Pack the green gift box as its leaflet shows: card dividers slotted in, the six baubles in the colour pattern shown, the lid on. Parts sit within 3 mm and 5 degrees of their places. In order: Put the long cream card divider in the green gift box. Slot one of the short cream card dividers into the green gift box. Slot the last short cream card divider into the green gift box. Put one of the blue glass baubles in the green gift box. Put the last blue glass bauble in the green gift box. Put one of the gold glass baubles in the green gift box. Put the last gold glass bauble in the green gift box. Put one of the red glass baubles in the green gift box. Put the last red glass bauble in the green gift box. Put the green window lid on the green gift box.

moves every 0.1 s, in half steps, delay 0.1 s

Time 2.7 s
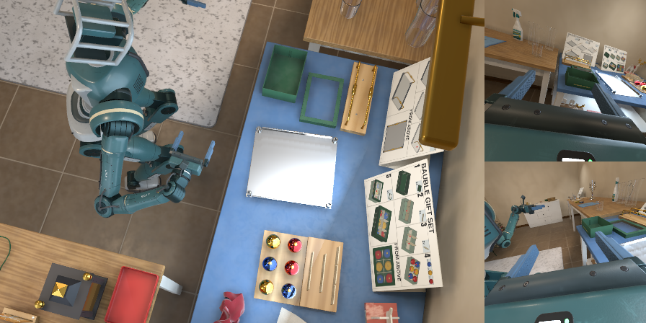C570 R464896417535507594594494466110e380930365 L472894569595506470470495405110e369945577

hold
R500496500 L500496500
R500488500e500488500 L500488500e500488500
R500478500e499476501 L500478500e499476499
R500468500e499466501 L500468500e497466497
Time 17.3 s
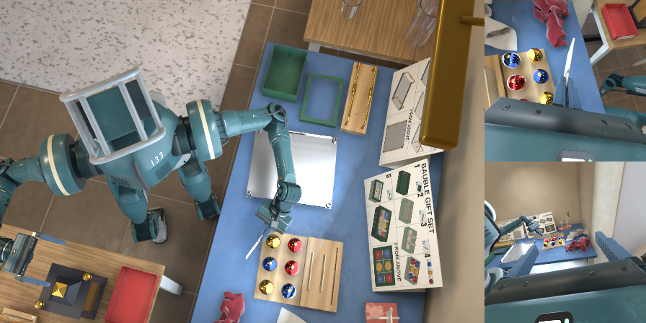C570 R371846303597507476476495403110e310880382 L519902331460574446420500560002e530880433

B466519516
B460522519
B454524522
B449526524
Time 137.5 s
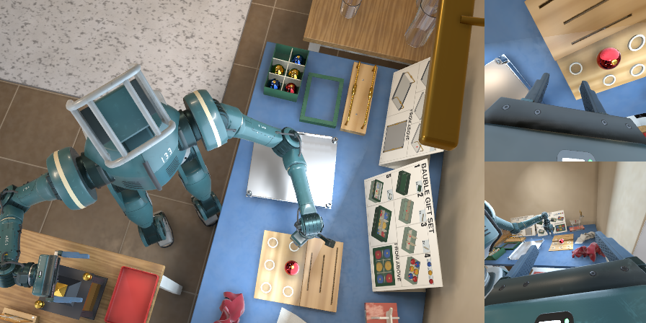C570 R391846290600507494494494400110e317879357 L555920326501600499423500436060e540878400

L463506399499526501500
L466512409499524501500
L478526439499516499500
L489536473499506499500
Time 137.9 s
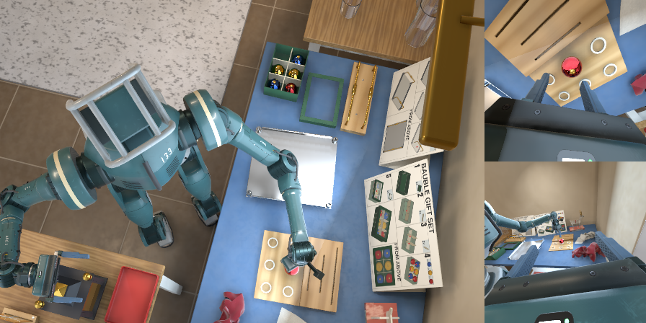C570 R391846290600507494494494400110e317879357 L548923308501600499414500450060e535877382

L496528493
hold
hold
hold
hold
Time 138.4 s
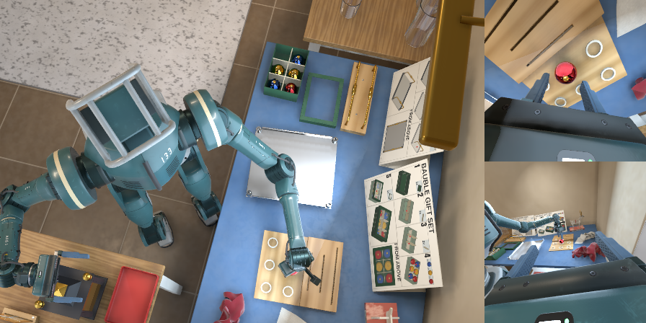C570 R391846290600507494494494400110e317879357 L548927307500600498413500450060e534878382

hold
hold
Le493508498
Le482518495
Le475524493
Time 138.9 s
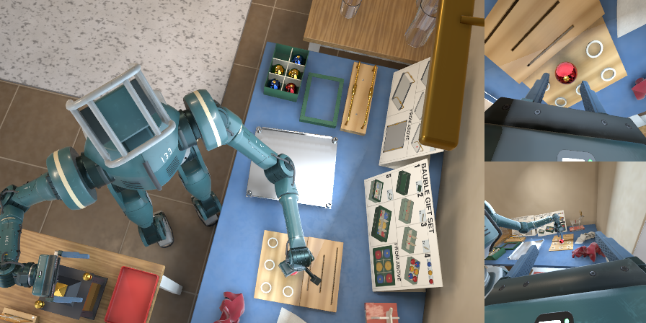C570 R391846290600507494494494400110e317880357 L548927307500600498413500450060e533880381

Le474522492
hold
hold
L500502500
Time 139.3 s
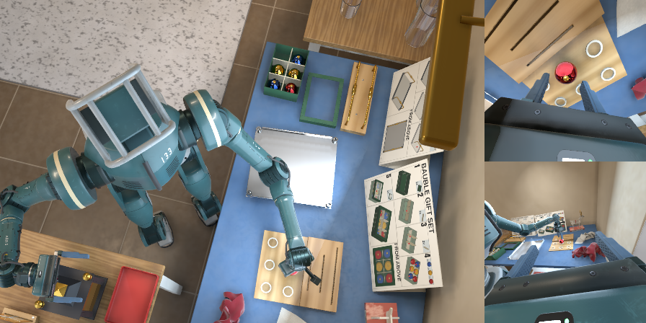C570 R391846290600507494494494400110e317880357 L548927307500600498413500450060e529883380

L499518499500502500500
L499534499e504498502
L499540499e511492503
L500534500500500500500e513490502
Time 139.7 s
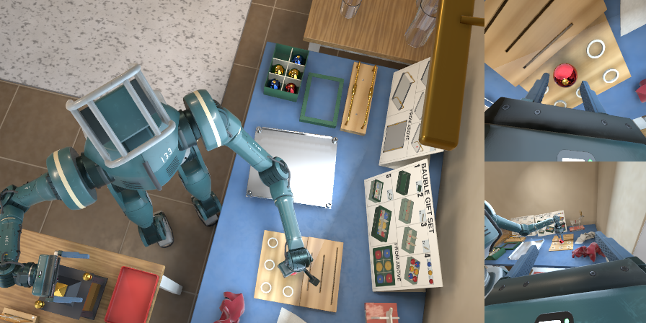C570 R391846290600507494494494400110e317880357 L547933307500600499413500451060e530882381

L500520500
hold
hold
L500500500500500500497
hold
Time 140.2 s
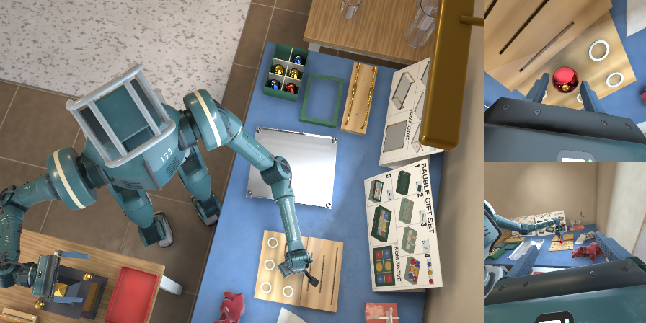C570 R391846290600507494494494400110e317880357 L547935307500600499413500451058e531882381

L500500500500500500497
L500500500500500500497
L500500500500500500497
L500500500500500500497
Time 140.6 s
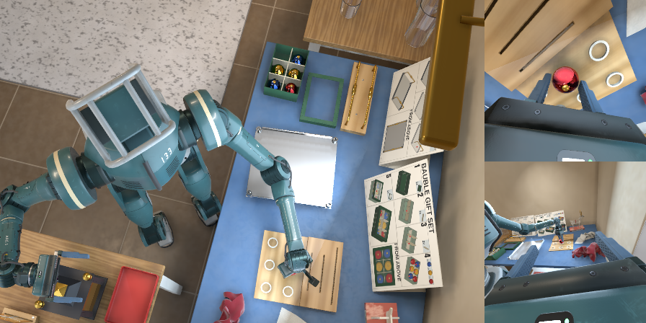C570 R391846290600507494494494400110e317880357 L547935307500600499413500451052e531882381

L500500500500500500497
L501500501500500500497
hold
L500500500500500500497
L500498500
L500478500
L500454500
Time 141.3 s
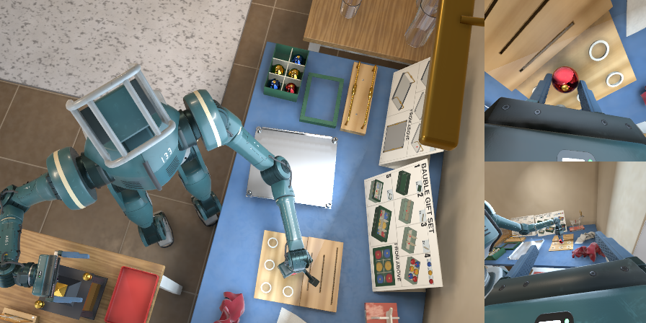C570 R391846290600507494494494400110e317880357 L547934307500600499413499451050e531881381

L501424501e525474501
L505406509500498500500e535464506
L521416535500492500500e547460531
L538442566501486501500e549466561
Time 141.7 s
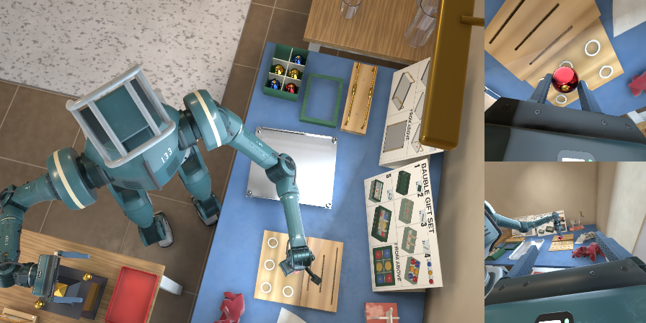C570 R391846290600507494494494400110e317880357 L548918308501600498414499450050e538875384

L549472588501482501500
L553492595501480501500
L553500598501480501500
L553502600500480500500
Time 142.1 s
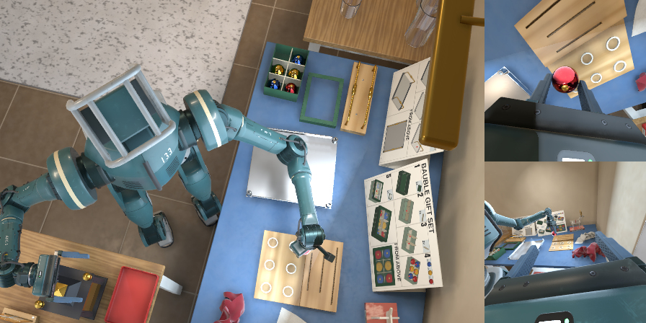C570 R391846290600507494494494400110e317880357 L559912327500600499421499438050e546870403

L551502602500480500500
L547502603500480500500
L544502603500478500500
L540502604501478501500e498452588
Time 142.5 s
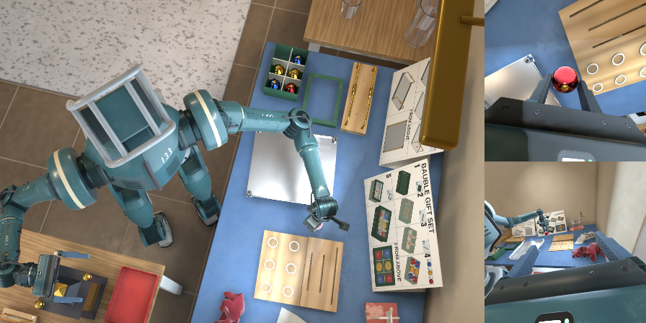C570 R391846290600507494494494400110e317880357 L569913349501600498431499427050e548861425

L535500595503480500500e493456576
L528500585501484499500e488464567
L524502583500484500500e474498561
L524502592500482500500e459526559
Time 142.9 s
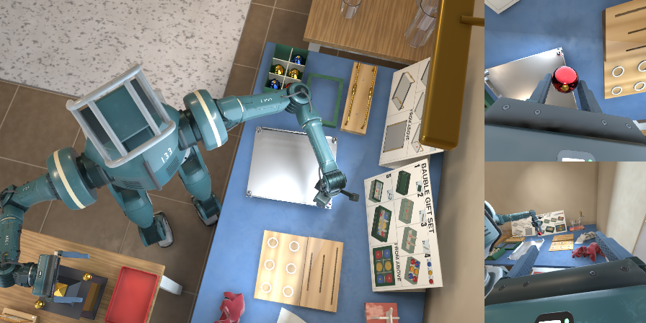C570 R391846290600507494494494400110e317880357 L577913369501600498442499418050e545855440

L524502602503478500500e450534558
L523502609503478500500
L518504613503476500500
L512504615503476500500
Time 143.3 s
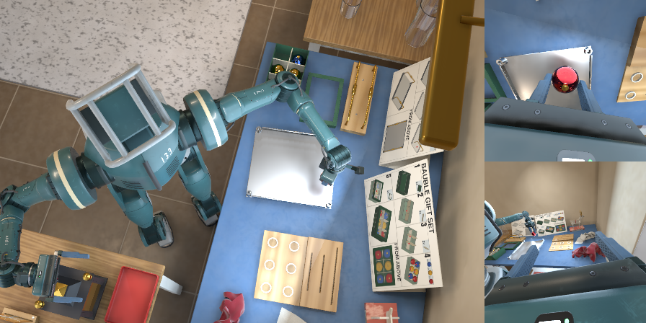C570 R391846290600507494494494400110e317880357 L582913390501600498456499410050e534862453

L510504615503476500500
L504504615501476499500
L500504616501476499500
L496504614501476501500
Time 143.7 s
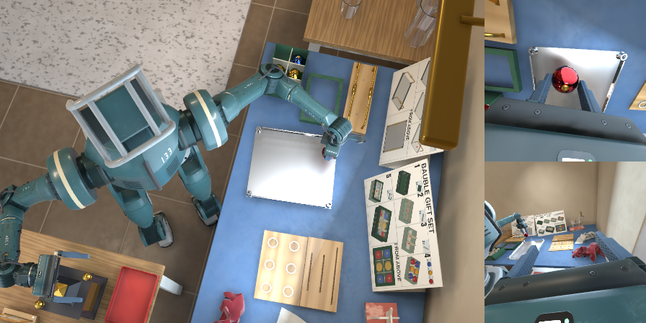C570 R391846290600507494494494400110e317880357 L584913415502600498472499404050e521865462

L491502613501476501500
L487502611501478501500
L484502611503478500500
L480502609501476499500
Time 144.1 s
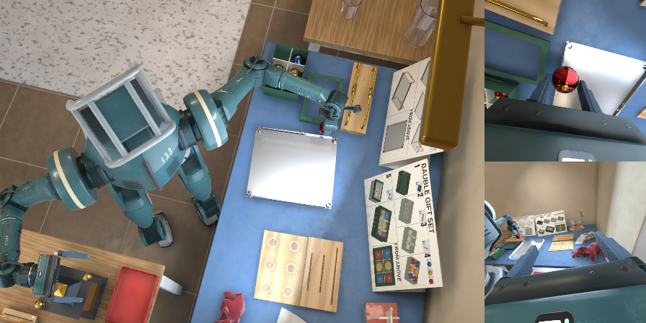C570 R391846290600507494494494400110e317880357 L582914439501600499489499401050e510866469

L475502609500476500500
L470502608500478500500e452500519
L469502606501478499500e454506512
L463502606503478500500e460516504
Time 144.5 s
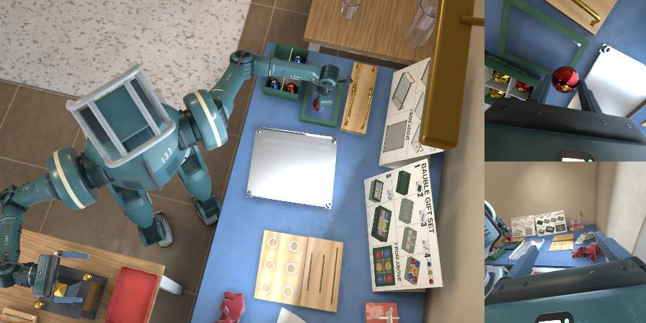C570 R391846290600507494494494400110e317880357 L576914463502600499507499400050e500866473

L459500604501478501500e463510504
L457502601500478500500e463498509
L455502602501478499500e464490514
L451500601503478500500e468494510
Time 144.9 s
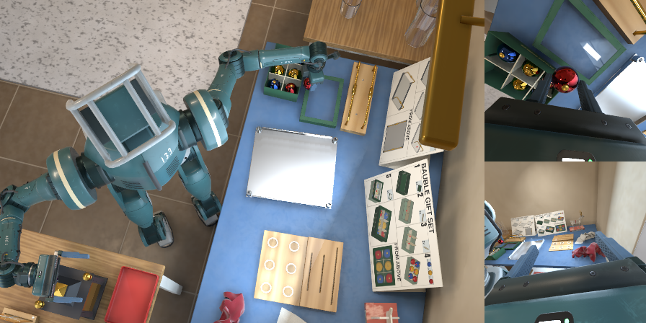C570 R391846290600507494494494400110e317880357 L567915486502600499523499403050e491866475

L448498598501480501500e477504502
L445500598500480500500e479500503
L443502595500480500500e480490507
L443500595503480500500e485486508
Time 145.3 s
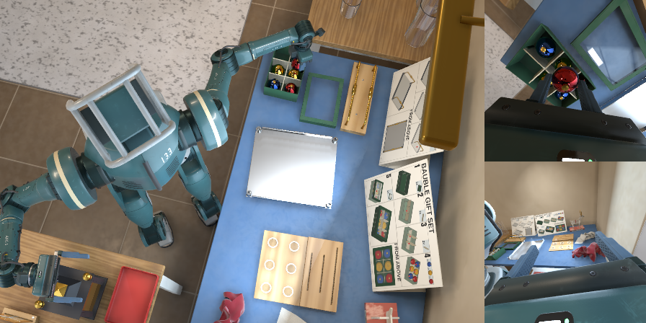C570 R391846290600507494494494400110e317880357 L556915507502600499538499408050e487865476

L449504587503482500500e497496503
L461514562500486500500e501502499
L478520536500492500500
L491514517
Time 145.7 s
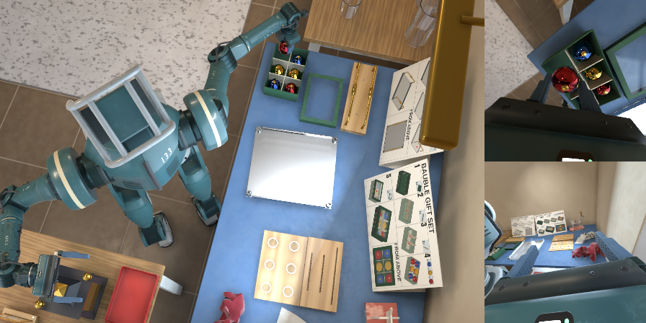C570 R391846290600507494494494400110e317880357 L546917523502600499549499413050e487865476

hold
hold
hold
hold
hold
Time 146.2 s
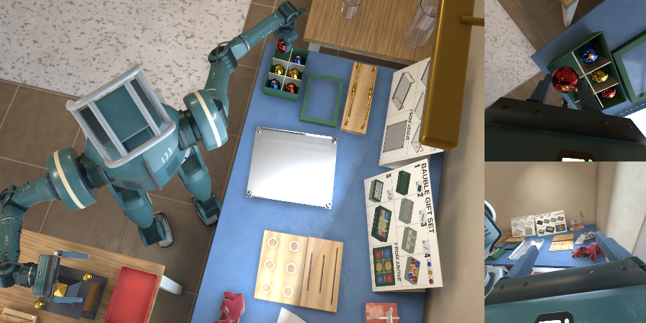C570 R391846290600507494494494400110e317880356 L546918524502600500549499413050e487865476

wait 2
L503522497
L504544496
L503552497
L501544499
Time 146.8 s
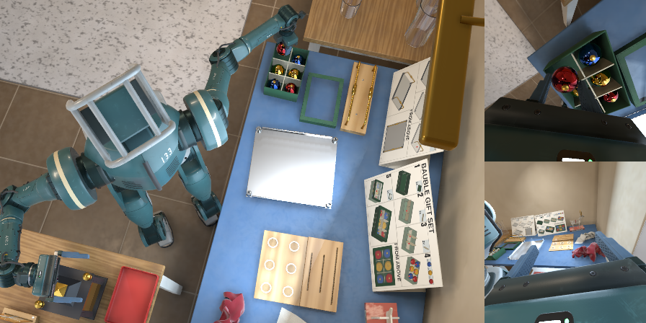C570 R391846290600507494494494400110e317880357 L546926524501600500549499413050e488867475

L500524500
L500508500
L500500500
hold
hold
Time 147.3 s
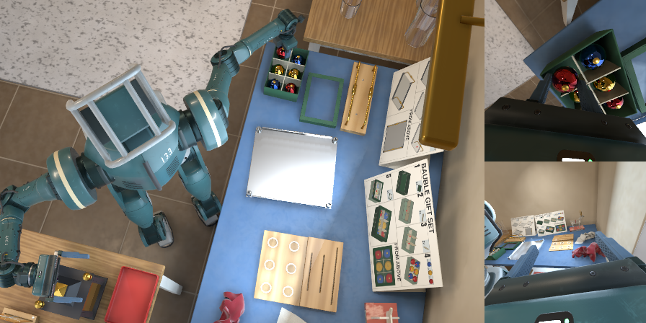C570 R391846290600507494494494400110e317880357 L546929524502600500549499413050e489868475

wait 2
L500510500499498501500
L499522501
L500526500499500501500
L499526499
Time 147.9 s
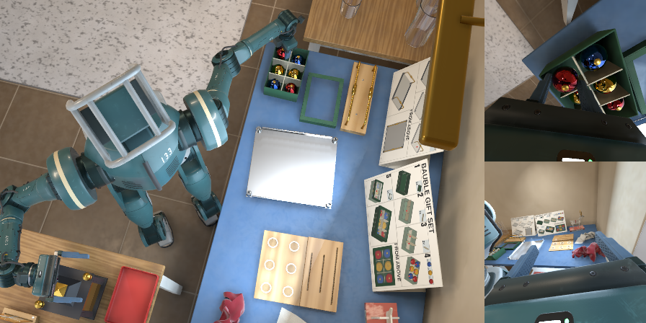C570 R391846290600507494494494400110e317880357 L546932524501600499550499414050e490868474

L500524500
L500522500e509510492
Le507508493
L500504500500500500503
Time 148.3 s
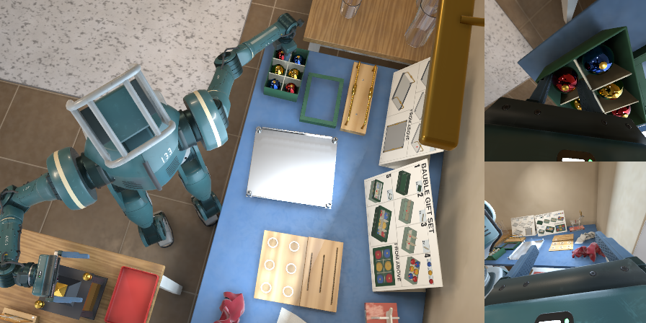C570 R391846290600507494494494400110e317880357 L546937523501600499550499413050e492870473

hold
L500498500
L500486500
L500474500
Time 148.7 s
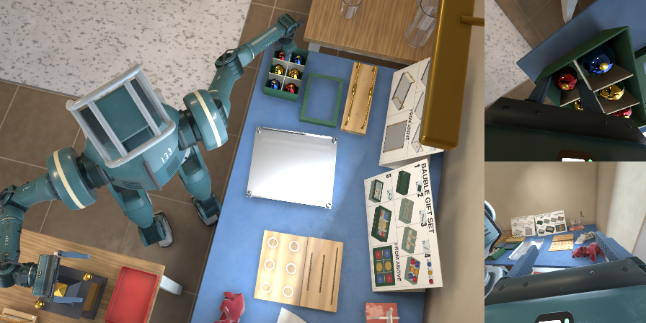C570 R391846290600507494494494400110e317880357 L546936523501600499550499413053e492870473

L500466500
L500460500
L500446500
L500432500e487482512
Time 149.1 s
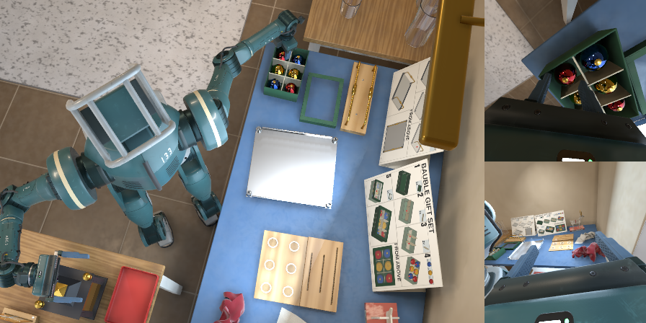C570 R391846290600507494494494400110e317880357 L546928523501600499550499413053e489867475

L500434500e490484509
L500450500
L500474500
L500492500
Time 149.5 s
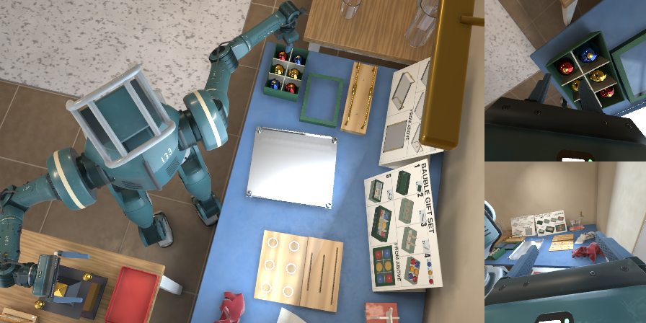C570 R391846290600507494494494400110e317880357 L546916524501600499550499413053e487864477

hold
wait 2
L501500499
L502500496 B499501501
L502500493 B498502502
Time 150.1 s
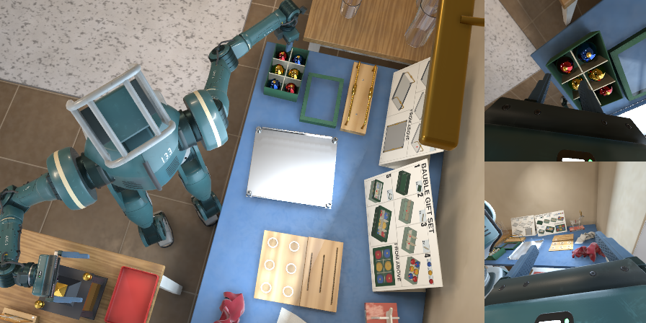C570 R391846290600507494494494400110e317880357 L546916523501600499550499413053e487864477

L502502490 B498502503
L506502486500502500500 B497502504
L507500481 B497503505
L507500481500502500500 B496504505
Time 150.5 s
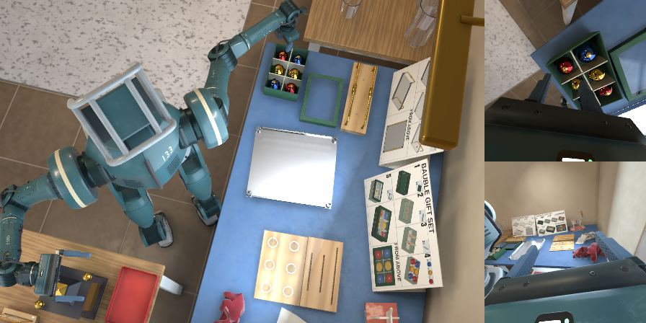C570 R392846291600507495495494400110e317880357 L546916523501600499550499413053e486865478

L508500476500504500500 B495505506
L510500472 B494505508
L510502469499504499500 B494506509
L510502467 B493506509
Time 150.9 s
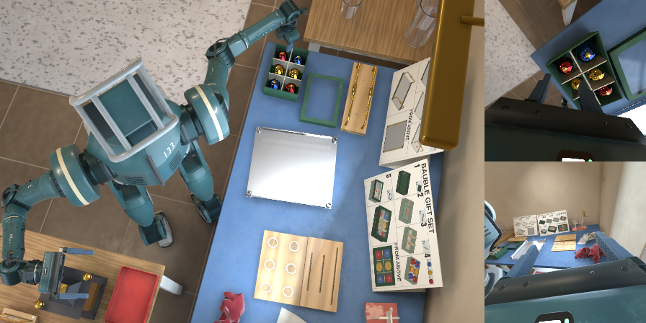C570 R395846294600507497498494400110e320880358 L546916524501600499550499413053e483867482

L512500462500504500500e496516490 B493507510
L513500461500504500500e498518489 B492508511
L513500458500504500500e499516490 B492508512
L514502455499506501500e498514491 B491508512
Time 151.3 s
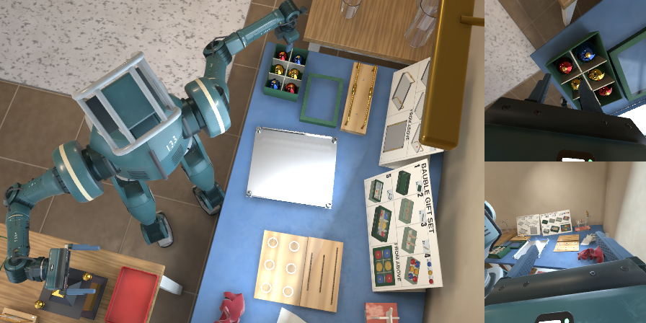C570 R400846297600507500501494400110e322880359 L546916524501600500550499413053e481870487

L514500453e499516490 B490509513
L517500450500506500500 B490510513
L518502449500506500500 B490510514
L517502447500506500500 B489510515
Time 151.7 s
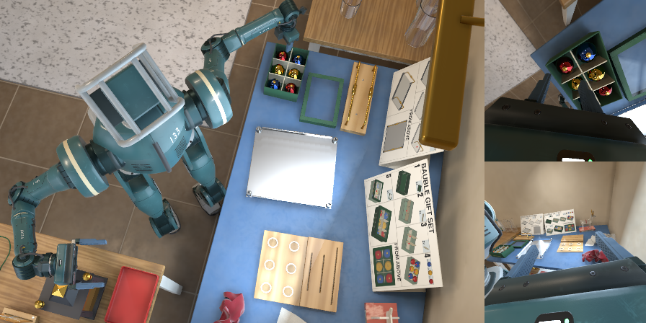C570 R406846302600507504505494400110e326880361 L547916523501600500550499413053e479874492

L516500446499506499500 B488510515
L517500444497506500500 B488511515
L520500442499506501500 B488511516
L521500440500506500500e509518486 B488511517
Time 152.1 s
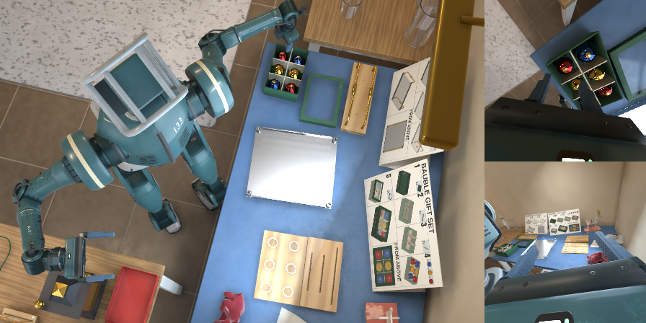C570 R412846308599507509509494401110e329880363 L546916524501600499550499413053e476876500

L520500439500508500500e511520485 B488511517
L519500440500508500500e511518488 B488512517
L520502439499506501500 B488512517
L520502439497506500500 B487512517
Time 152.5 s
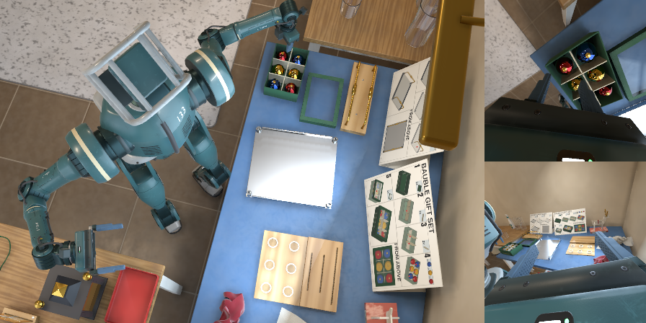C570 R418846314599507514514494401110e333880365 L546916524501600500550499413053e476880507

L520500436499508499500 B487512517
L519500437500508500500 B487512517
L520500439500506500500 B488511517
L520500439500506500500e519516485 B488511517
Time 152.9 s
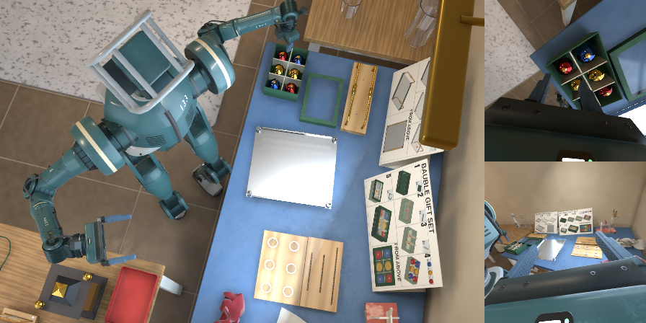C570 R425846322598507519519494402110e337880367 L547916524501600500550499413053e475883514

L519500437499506501500 B488512517
L519500440499508501500 B487512517
L520502442500508500500 B487511516
L517500441499506499500 B488511516
